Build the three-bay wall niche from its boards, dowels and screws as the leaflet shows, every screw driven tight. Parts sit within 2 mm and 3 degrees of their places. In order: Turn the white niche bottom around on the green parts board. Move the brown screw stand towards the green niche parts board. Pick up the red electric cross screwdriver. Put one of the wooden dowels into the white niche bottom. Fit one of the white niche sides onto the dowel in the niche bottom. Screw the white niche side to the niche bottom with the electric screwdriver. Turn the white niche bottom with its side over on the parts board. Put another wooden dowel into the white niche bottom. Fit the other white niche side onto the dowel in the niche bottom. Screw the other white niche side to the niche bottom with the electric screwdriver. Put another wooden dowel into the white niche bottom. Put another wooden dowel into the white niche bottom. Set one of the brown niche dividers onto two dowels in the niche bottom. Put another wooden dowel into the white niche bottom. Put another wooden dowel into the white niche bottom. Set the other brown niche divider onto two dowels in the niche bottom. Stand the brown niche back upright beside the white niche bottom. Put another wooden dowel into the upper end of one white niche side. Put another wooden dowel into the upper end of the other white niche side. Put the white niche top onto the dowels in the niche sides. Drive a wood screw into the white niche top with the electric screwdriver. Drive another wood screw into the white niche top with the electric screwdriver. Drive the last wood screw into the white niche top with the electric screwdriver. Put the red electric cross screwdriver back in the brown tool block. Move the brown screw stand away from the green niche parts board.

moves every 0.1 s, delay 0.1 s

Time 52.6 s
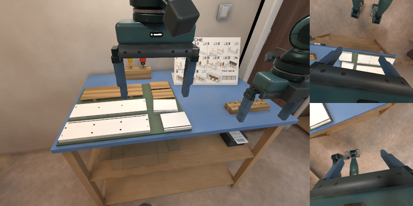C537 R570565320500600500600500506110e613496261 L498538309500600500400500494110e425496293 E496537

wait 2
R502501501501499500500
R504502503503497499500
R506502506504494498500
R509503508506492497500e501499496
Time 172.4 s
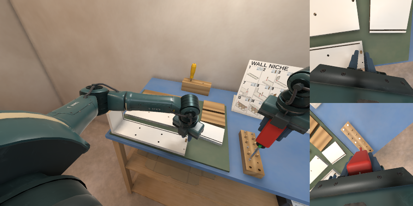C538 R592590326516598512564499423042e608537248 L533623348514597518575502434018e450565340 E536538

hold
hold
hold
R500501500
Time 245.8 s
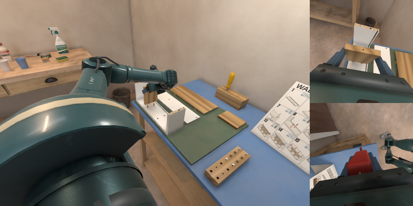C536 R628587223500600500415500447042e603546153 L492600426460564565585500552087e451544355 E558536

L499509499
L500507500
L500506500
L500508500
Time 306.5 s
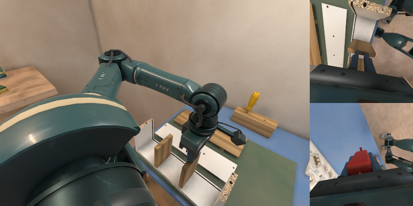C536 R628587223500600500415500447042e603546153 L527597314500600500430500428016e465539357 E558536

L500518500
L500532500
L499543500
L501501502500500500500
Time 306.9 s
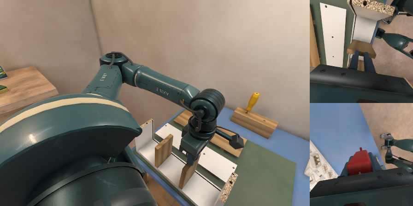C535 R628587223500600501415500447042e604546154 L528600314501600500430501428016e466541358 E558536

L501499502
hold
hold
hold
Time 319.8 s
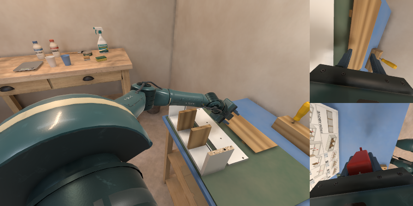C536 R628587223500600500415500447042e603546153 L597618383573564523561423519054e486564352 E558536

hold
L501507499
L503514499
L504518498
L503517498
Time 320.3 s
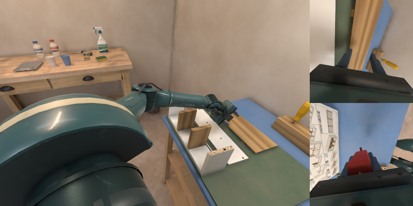C536 R628587223500600500415500447042e603546153 L598621383573564523561423519054e488565351 E558536

L502513499
L501509500
L500508500
L500507500
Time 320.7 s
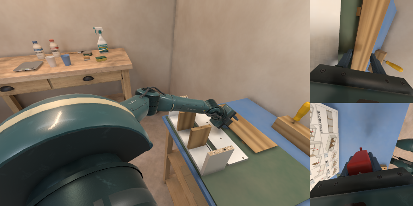C536 R628587223500600500415500447042e603546153 L599627383573564523561423519054e490568350 E558536

L499506500501500500500
hold
hold
hold
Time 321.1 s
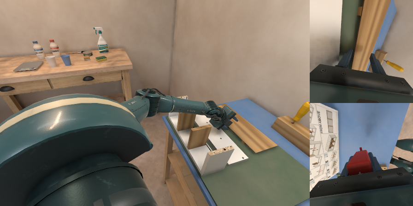C536 R628587223500600500415500447042e603546153 L599627383574564523561423519053e490569350 E558536

L499505501
L499503501
L498502502
L498501502
L499500503e501496502
L501500504
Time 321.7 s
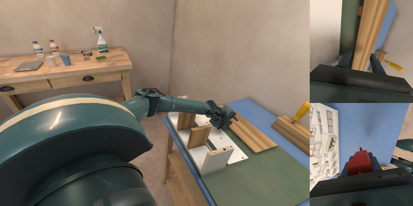C536 R628587223500600500415500447042e603546153 L599627383574564523561423519054e490569350 E558536

L504500504500499499500
L507500502501500498500
L507500502502500495500
L506500502502500493500
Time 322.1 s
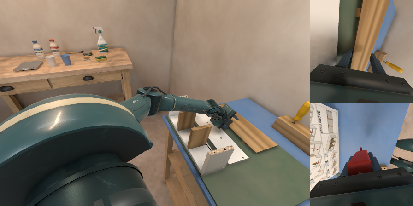C536 R628586223500600500415500447042e603546153 L600627384574563523560422519054e491568350 E558536

L505500501502500494500
hold
L502501500
hold
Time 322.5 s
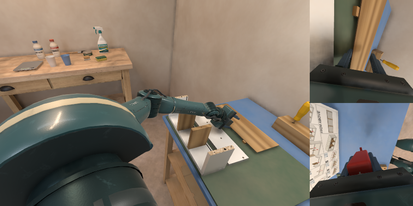C536 R628586223500600500415500447042e603546153 L602626385578557525555418517054e491569349 E558536

L501501500500500500460
L501501500500500500460
L501501500500500500460
L500499500500500499460
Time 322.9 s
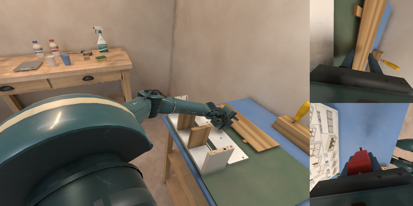C536 R628586223500600500415500447042e603546153 L602627384578557525555418517033e491569349 E558536

L500499500500500499467
L500500501500500500500
hold
hold
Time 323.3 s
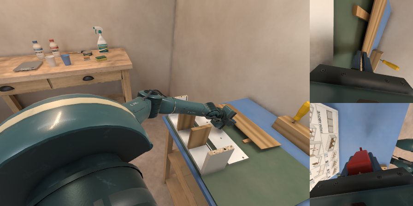C536 R628586223500600500415500447042e603546153 L602627385578557525554418517004e491570349 E558536

hold
hold
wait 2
L500496500
L501490500499501502500
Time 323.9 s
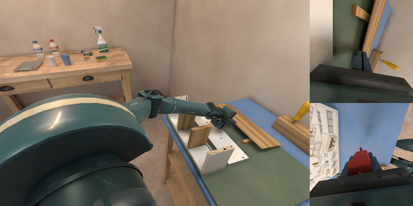C536 R628586223500600500415500447042e603546153 L602626385579557525554417517003e491569349 E558536

L502483500
L502480500500500501500
L502478500
L502477501
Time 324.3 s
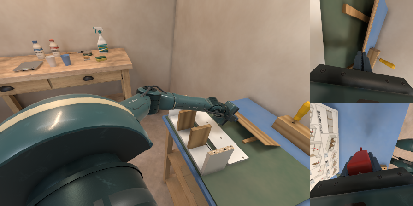C536 R628586223500600500415500447042e603546153 L603619385578558524555418517002e491567350 E558536

L502476501
L502477500
L501485500
hold
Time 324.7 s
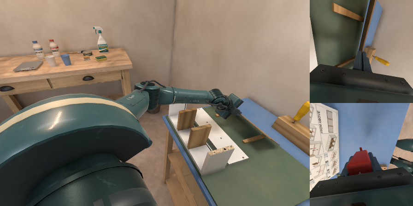C536 R628586223500600500415500447042e603546153 L604610385578558524556419517002e490563352 E558536

L500499500
hold
L500497500
L498485500499500502500
L496470499498500504500e497481506
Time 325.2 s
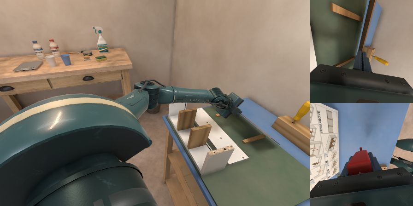C536 R628586223500600500415500447042e603546153 L604609385578558524556419517002e490562352 E558536

L489458496498500508500
L482451493497500511500
L474449491495501514500
L467452489494501516500
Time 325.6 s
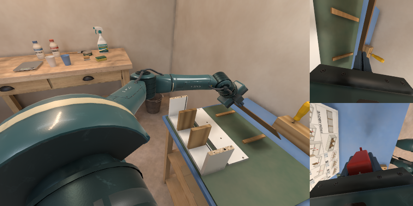C536 R628587223500600500415500447042e603546153 L598590383569569522566428520002e486550355 E558536

L461457487494500518500
L456459485494500520500
L452464483493501521500
L449469482493501523500
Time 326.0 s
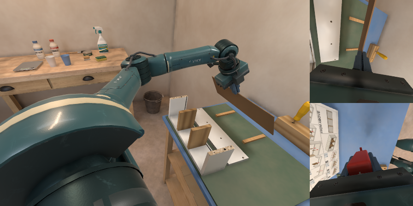C536 R628587223500600500415500447042e603546153 L583574378550585516581447525002e482541357 E558536

L444476481492500525500e497478500
L445484481492500526500e496481499
L456497485492501523500
L471508491494501518500
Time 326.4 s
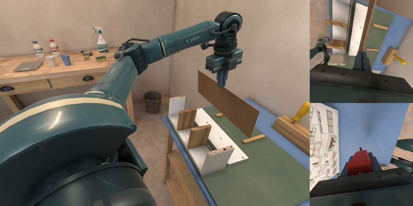C536 R628587223500600500415500447042e603546153 L560564370518598506594481528002e479533357 E558536

L486509496497500511500
L496504498
hold
hold
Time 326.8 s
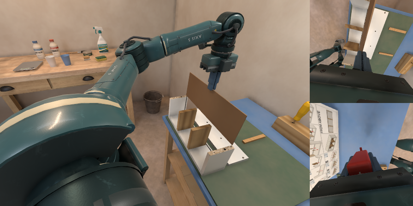C536 R628587223500600500415500447042e603546153 L553566368501600500596499528002e481532356 E558536

hold
hold
L499500500502500500500
L500500501504500500500
L500500501504500500500
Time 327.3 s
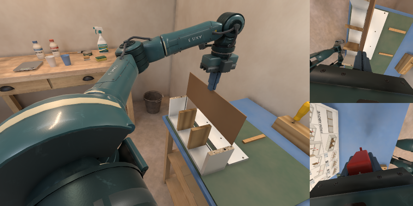C536 R628587223500600500415500447042e603546153 L552566368501600502596499528002e481532356 E558536

L501501500
L500501499
L498501499500501500500
L499501500500500500500
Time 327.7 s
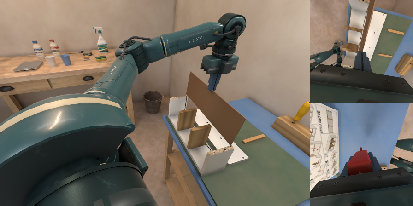C536 R628587223500600500415500447042e603546153 L552567368501600505596498527002e480532357 E558536

hold
hold
L499500499
L500501499
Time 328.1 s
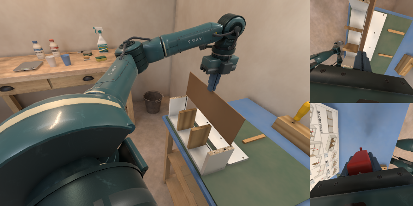C536 R628587223500600500415500447042e603546153 L552567368500600505596498528002e480532357 E558536

L501501500
L500501500501500500500
hold
hold
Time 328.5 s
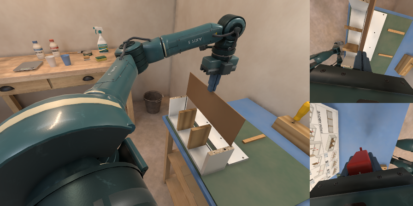C536 R628587223500600500415500447042e603546153 L553567368501600505596498528002e480532357 E558536

L501501500
L500501500
L499501499501501500500
L500501499501500500500
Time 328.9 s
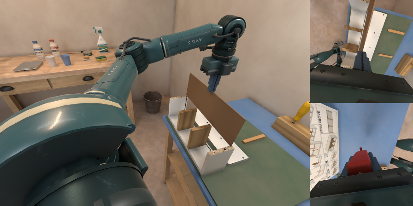C536 R628587223500600500415500447042e603546153 L553568368501600506596498528002e480533357 E558536

L501501500
L501501499
L501501498
L501501498499501500500
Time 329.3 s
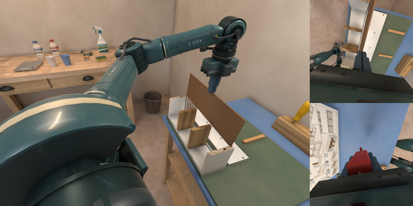C536 R628587223500600500415500447042e603546153 L553568367500600506596498528002e480533357 E558536

L501501498
L499501498499500499500
L498501498498499499500
L499500499
